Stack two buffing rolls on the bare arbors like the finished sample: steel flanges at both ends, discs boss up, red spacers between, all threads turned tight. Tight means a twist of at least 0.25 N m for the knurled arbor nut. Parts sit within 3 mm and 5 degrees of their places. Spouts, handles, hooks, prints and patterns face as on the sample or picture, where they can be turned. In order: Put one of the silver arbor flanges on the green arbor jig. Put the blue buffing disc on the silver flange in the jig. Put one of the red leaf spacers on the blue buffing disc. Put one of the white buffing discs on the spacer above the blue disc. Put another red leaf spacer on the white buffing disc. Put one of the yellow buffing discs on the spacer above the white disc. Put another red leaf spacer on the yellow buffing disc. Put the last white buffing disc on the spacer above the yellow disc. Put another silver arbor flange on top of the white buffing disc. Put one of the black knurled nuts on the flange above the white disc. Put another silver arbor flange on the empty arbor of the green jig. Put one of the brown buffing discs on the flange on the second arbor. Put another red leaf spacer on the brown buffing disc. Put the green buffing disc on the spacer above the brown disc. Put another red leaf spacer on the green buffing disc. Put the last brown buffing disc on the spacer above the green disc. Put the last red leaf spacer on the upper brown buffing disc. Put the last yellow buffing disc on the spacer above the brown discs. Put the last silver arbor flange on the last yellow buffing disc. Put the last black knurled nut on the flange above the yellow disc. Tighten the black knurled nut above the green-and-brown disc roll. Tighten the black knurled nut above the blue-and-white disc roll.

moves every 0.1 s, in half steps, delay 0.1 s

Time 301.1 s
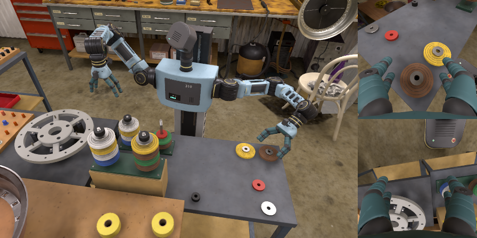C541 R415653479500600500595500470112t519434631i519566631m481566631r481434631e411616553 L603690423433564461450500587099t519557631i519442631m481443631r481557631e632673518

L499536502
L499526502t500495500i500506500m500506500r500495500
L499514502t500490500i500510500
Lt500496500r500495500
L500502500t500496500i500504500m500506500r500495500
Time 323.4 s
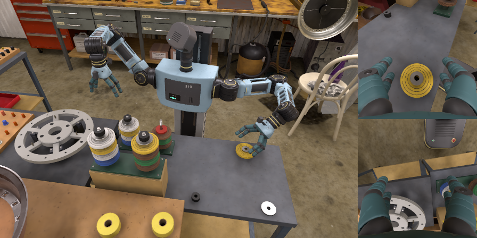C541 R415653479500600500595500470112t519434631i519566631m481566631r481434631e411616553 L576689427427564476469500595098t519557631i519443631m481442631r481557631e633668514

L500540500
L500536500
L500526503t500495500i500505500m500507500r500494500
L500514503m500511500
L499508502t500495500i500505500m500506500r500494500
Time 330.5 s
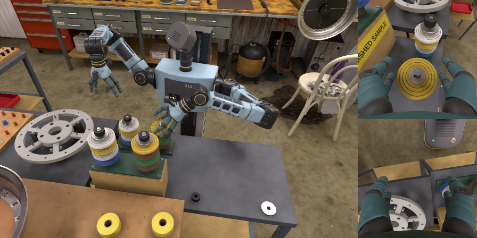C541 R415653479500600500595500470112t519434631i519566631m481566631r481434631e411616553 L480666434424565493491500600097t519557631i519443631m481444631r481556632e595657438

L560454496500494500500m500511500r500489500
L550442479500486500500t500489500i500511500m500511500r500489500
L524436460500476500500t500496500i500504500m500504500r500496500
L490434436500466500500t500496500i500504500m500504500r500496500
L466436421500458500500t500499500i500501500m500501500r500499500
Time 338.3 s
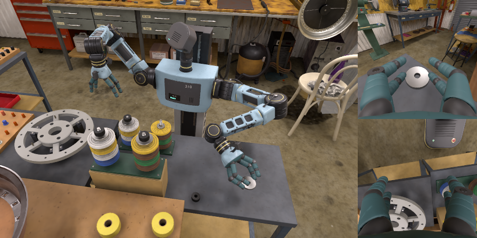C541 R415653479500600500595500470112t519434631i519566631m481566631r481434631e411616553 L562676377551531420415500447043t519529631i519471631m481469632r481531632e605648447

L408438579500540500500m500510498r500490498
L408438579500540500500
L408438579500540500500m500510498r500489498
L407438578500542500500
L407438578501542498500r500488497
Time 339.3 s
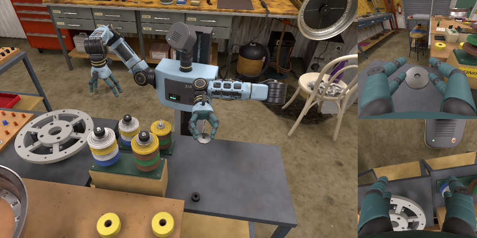C541 R415653479500600500595500470112t519434631i519566631m481566631r481434631e411616553 L523652408499531405400500502043t519529631i519471631m481469631r481531631e599635449

L431466554502548501500m500513498e507496507
L441476544502550501500e519508508
L449484537502550501500m500514498
L456492530500550500500r500486497
L462496525499548502500
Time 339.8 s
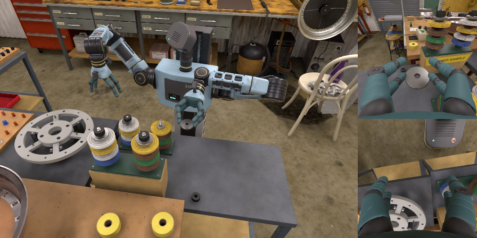C541 R415653479500600500595500470112t519434631i519566631m481566631r481434631e411616553 L508645419466531411407500536043t519529631i519471631m481469631r481531631e601633451

L465498521499548502500r500485497
L466500520502548501500m500515497
L466500520502550501500
L466500520502550501500r500484497
L466502517500548500500
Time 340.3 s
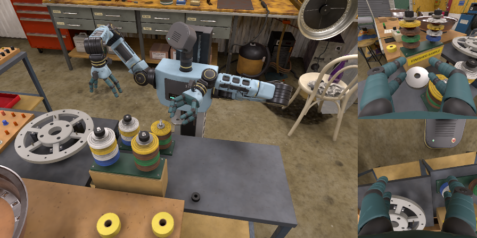C541 R415653479500600500595500470112t519434631i519566631m481566631r481434631e411616553 L499645424438531428425500566043t519529631i519471631m481469631r481531631e608641452

L466500517500548500500m500516497
L466502517500548500500
L464502519502550501500r500483496e507516500
L464502519502550501500m500517497
L466500517500548503500
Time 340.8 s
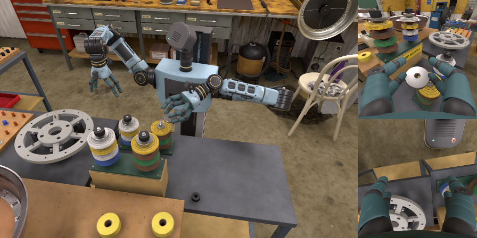C541 R415653479500600500595500470112t519434631i519566631m481566631r481434631e411616553 L491646429417532454452501588043t519529631i519471631m481469631r481531631e611646452

L467500515500546503500
L469502515500542503500r500482496
L473512513500536503500m500518496
L479522512499528502500
L487528508500518500500
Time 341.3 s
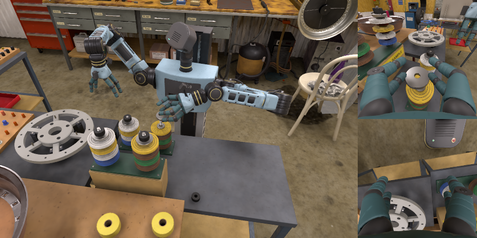C541 R415653479500600500595500470112t519434631i519566631m481566631r481434631e411616553 L484647433406531484483500599043t519529631i519471631m481469632r481531631e609649449

L494526505r500481495
L500518503
L500508503m500519495
Lr500481495
hold
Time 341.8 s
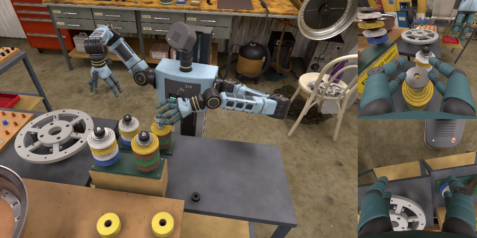C541 R415653479500600500595500470112t519434631i519566631m481566631r481434631e411616553 L482652434405531491491500600043t519529631i519471631m481469632r481531631e608652447

Lr500480495
Lm500520495
L502504504
L502508504
L502512504m500520494
L500514503m500521494r500479494
L500520503
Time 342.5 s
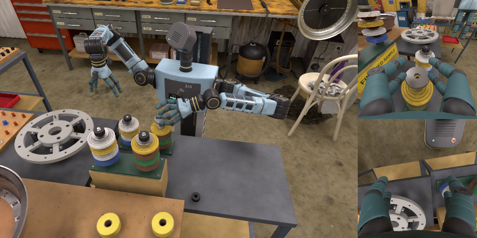C541 R415653479500600500595500470112t519434631i519566631m481566631r481434631e411616553 L482653434405531491491500600043t519529631i519471631m481469631r481531631e608653447

L502526501
L502530501r500478494
L500532503m500521494
L500526503
L502520501t500507500i500493500m500515496r500484496
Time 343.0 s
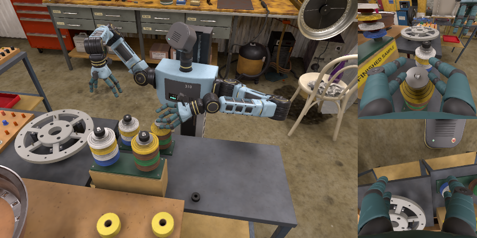C541 R415653479500600500595500470112t519434631i519566631m481566631r481434631e411616553 L482658434405531491491500600043t519529631i519471631m481469631r481531631e609655448

L502510501t500511500i500489500m500509497r500490497
Lm500508497r500492497
L500502503m500506498r500493498
Lm500505499r500495499
Lm500503499r500497499
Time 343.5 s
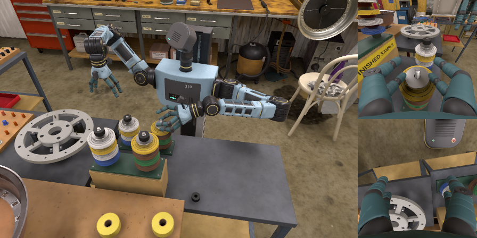C541 R415653479500600500595500470112t519434631i519566631m481566631r481434631e411616553 L482661434405531491491500600063t519540631i519461631m481469630r481531630e609656448

Lm500502500r500498500
Lm500500501r500499500
L502498501m500498500r500501500
L513494502m500497500r500503500
L528486503t500495500i500505500m500502500r500498500
L553474501m500501500r500500501
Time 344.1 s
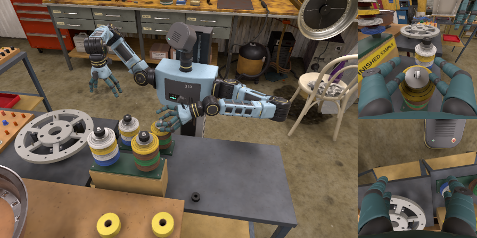C541 R415653479500600500595500470112t519434631i519566631m481566631r481434631e411616553 L483661434405531491491500600064t519540631i519460631m481466630r481533630e610656449

L572468493500500497500t500495500i500505500m500500501
L578480470500500493500t500495500i500505500r500501500
L571502443501500488500t500495500i500505500r500501500
L556526412501500486500t500498500i500501500m500501500r500499500e510510510
L545544392503500482500t500492499i500513498m500515498r500485498
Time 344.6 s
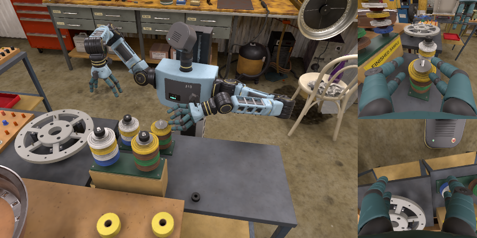C541 R415653479500600500595500470112t519434631i519566631m481566631r481434631e411616553 L497658428407535491490500600049t519532631i519467631m481466631r481533631e618660456

L538552382501500481500t500498500i500503500m500504500r500497500
L538556379502498480500t500489498i500516497m500515497r500485497
L538556379501498478500t500502501i500497501m500496501r500505501
L538556379501498478500
L536556378501498478500m500493501
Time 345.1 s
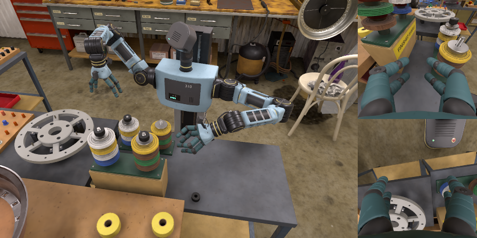C541 R415653479500600500595500470112t519434631i519566631m481566631r481434631e411616553 L505670403412548492491500600034t519526630i519476630m481476630r481524630e613662450

L535558380501496478500
L535556382501496478500e444498457
L532556390501496481500e442494461
L528550407500496483500e446498466
L521546426499498487500
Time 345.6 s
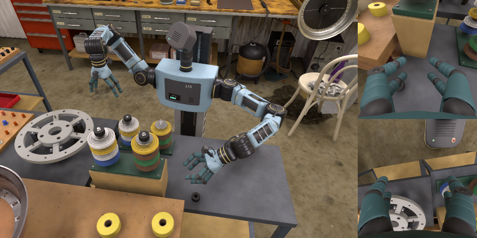C541 R415653479500600500595500470112t519434631i519566631m481566631r481434631e411616553 L512681380419559493490499600044t519530631i519470631m481470631r481530631e604662443

L515536452500498490500
L510528473
L504516488
hold
L500500500498498499500
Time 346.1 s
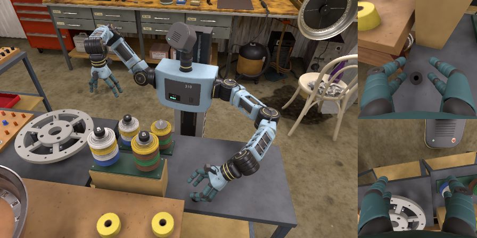C541 R415653479500600500595500470112t519434631i519566631m481566631r481434631e411616553 L515689369423564493490499599044t519530631i519470631m481470631r481530631e597663438

L500498503
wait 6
L499498502
hold
hold
hold
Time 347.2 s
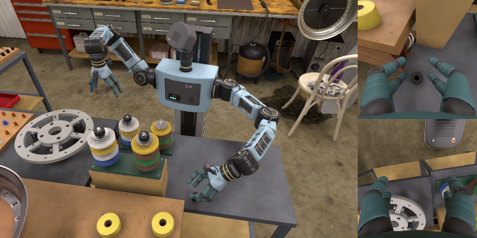C541 R415653479500600500595500470112t519434631i519566631m481566631r481434631e411616553 L515689369424564492489500599044t519530631i519470631m481470631r481530631e597663438

L502508501
L502520501
L500534500
L500540500
L500536500
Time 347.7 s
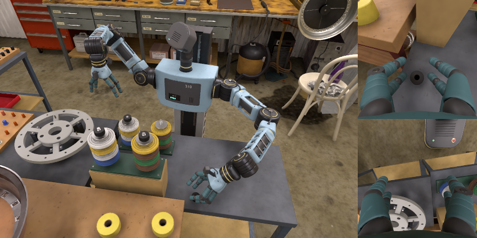C541 R415653479500600500595500470112t519434631i519566631m481566631r481434631e411616553 L515694369424564492489500599044t519530631i519470631m481470631r481530631e597665438

L502526501t500494500i500505500m500506500r500495500
L500514503m500510500
Li500505500m500505500r500495500
L500502503t500494500i500505500m500505500r500494500
Li500506500m500504500
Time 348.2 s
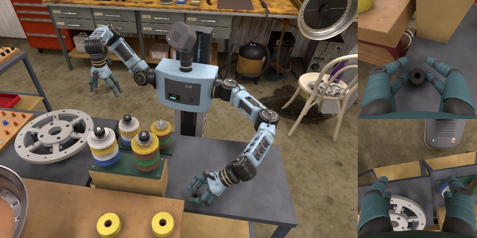C541 R415653479500600500595500470112t519434631i519566631m481566631r481434631e411616553 L515697369424564491489500599034t519524631i519475631m481477631r481526631e597667439

Lr500494500
Lt500497499i500505499m500505499r500494499
Lt500492497i500512496m500512496r500486496
Lt500499500i500501500m500501500r500495499
R502492501e501494498 L500496500m500501500r500494499e498492499
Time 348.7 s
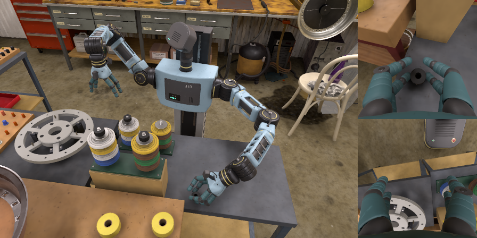C541 R415653479500600500595500470112t519434631i519566631m481566631r481434631e411616553 L515697369424564492489500599016t519516630i519484630m481480631r481523631e597667439

R502482501e501482498 L500484500t500504501e498480499
R502468501e500468497 L500470500i500497501r500493499e498466499
R500454503e500456497 L500454503t500501500e498456499
R500442503e502448497 L500440503m500504499r500494499e498448499
R500438503e504444495 L500436503i500499500e497446498
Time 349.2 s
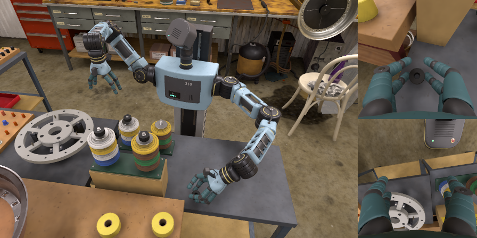C541 R415646479500600500595500470112t519434631i519566631m481566631r481434631e411610553 L515691369424564492489500599023t519520631i519481631m481477632r481521631e597660439

R500442503e502444497 L500438503m500505499r500494499e497446498
R500442503e500446497 L500442503m500506499e497446498
R500448503e500446497 L500446503e498448499
R500448503e500446497 L502446501m500507498e497448498
R500448503e500446497 L502446501m500508498r500494498e497448498
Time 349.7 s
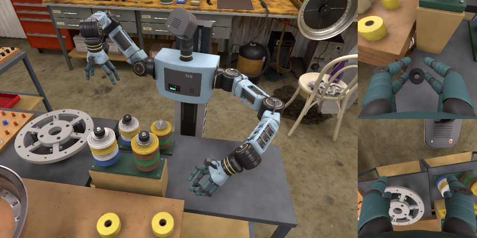C541 R415634479500600500595500470112t519434631i519566631m481566631r481434631e411598553 L515678369424564492489500599024t519520631i519480631m481477632r481521632e597648439

R500446503e500446497 L502446501e497448498
R500444503e500446497 L500446503m500509498r500493498e497448498
R502446501e500446497 L500446503e497448498
R502448501e500446497 L500446503m500509497e498448499
R502448501e500446497 L500446503m500510497e497446498
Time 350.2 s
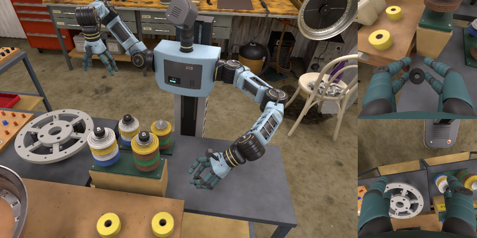C541 R415623479500600500595500470112t519434631i519566631m481566631r481434631e411589553 L515668369424564492489500599024t519520631i519480631m481478632r481521632e597639439

R500446503e500446497 L500446503e497446498
R500446503e500446497 L500446503m500510497r500492498e497446498
R500448503e500446497 L500446503r500492497e497448498
R500450503e498446499 L500450503m500511497r500491497e497448498
R500458503e497448500 L500458503e497452498
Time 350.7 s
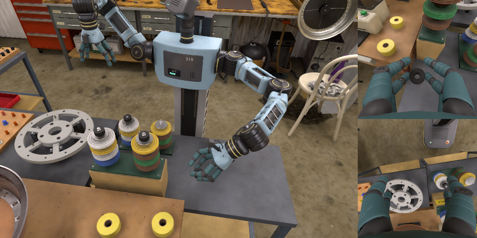C541 R415611479500600500595500470112t519434631i519566631m481566631r481434631e411575553 L515656369424564492489500599024t519520631i519480631m481478631r481521631e597625439

R499470502e497462500 L502470501e497464498
Lm500511496
Lr500490497
Lm500512496
hold
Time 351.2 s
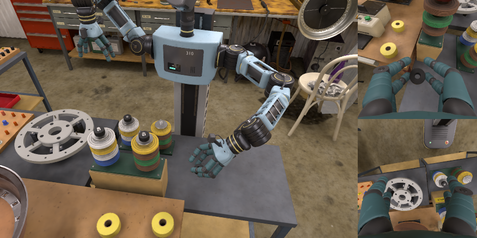C541 R415607479500600500595500470112t519434631i519566631m481566631r481434631e411570553 L515652368424564492489500599024t519520631i519480631m481479631r481522631e597621439

Lr500489497
hold
L498496506
L492496514m500512496r500488496
L485496528
L473494555m500513496
L460490580r500487496
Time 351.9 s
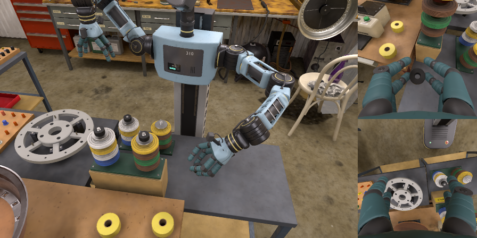C541 R415607479500600500595500470112t519434631i519566631m481566631r481434631e411570553 L514652371424564491489500599024t519520631i519480631m481479631r481521631e599620440

R502498504 L448488603500502500500
L441486613
L436486619
L436486619m500514496r500486496
L437486622e504476505
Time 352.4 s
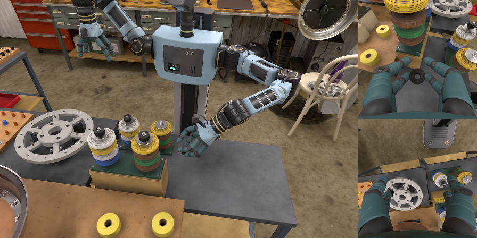C541 R415607479500600500595500470112t519434631i519566631m481566631r481434631e411570553 L502650393424564491489500599024t519520631i519480631m481479631r481521631e605618444

L437488622
L437488622502504501500r500486496
L438488620m500515496r500485496
L440488614
L446494606500502500500
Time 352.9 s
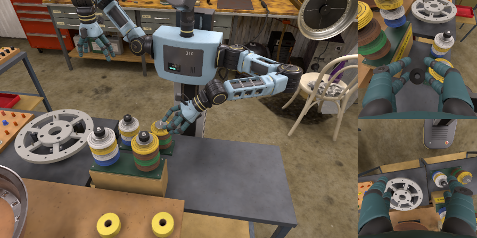C541 R415607479500600500595500470112t519434631i519566631m481566631r481434631e411570553 L488647418424564492490500600024t519520631i519480631m481479632r481521631e603613443

L454506588r500485495
L467518567m500516495
L481524540
L493524520m500516494e489500495
Lr500484494
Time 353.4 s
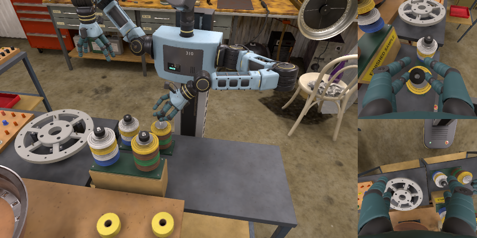C541 R415607479500600500595500470112t519434631i519566631m481566631r481434631e411570553 L480650433424564493491500600024t519520631i519480631m481479632r481521632e598611440

hold
L502500501m500516494
Lm500517494
hold
L500500503r500484494
L500504503m500517493
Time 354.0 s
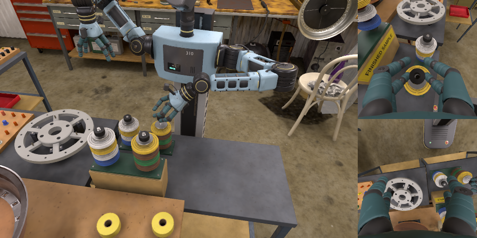C541 R415607479500600500595500470112t519434631i519566631m481566631r481434631e411570553 L480651434424564493491500600024t519520631i519480631m481479632r481521631e598611440

L499508504m500518493
L500512503r500483494
L500516503
L502520501
L500522503m500518493
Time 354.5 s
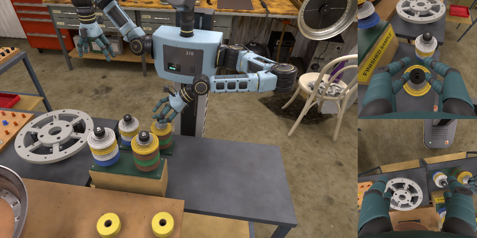C541 R415607479500600500595500470112t519434631i519566631m481566631r481434631e411570553 L480654434424564493491500600024t519520631i519480631m481479631r481521631e598612440

L500518503
L500514503t500508500i500493500m500511495r500490495
L502508501t500510500i500490500m500507495r500493495
L502506501m500505496r500495496
Lm500504497r500496497
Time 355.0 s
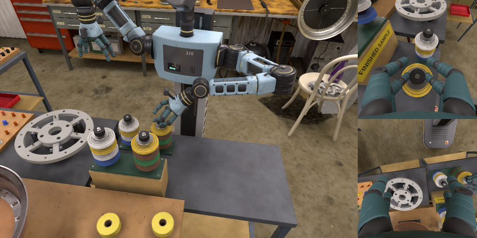C541 R415607479500600500595500470112t519434631i519566631m481566631r481434631e411570553 L480657434424564493491500600037t519527631i519474631m481479630r481521630e598613439

Lm500503498r500498498
Lm500501499r500499499
Lm500500499r500500499
Lm500499500r500501501
Lm500498501r500502501
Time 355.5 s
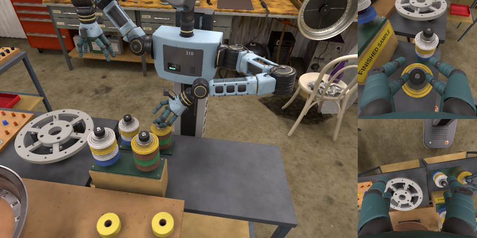C541 R415607479500600500595500470112t519434631i519566631m481566631r481434631e411570553 L480658434424564493491500600043t519530631i519470631m481477629r481523629e598613439

Lm500497501r500504502
L503498502m500495502r500505502
Lm500495502r500505502
Lr500504501
Lm500497501
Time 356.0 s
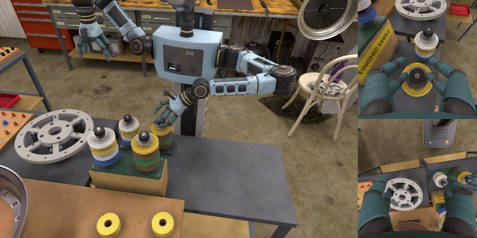C541 R415607479500600500595500470112t519434631i519566631m481566631r481434631e411570553 L480658434424564493491500600043t519530631i519470631m481472631r481528631e598613440

hold
Lm500499500
hold
L503500500
L507500497 B499498500
L510500493 B498495500
L514498491 B497492500
L515498489 B496491500
L518498486 B495489500
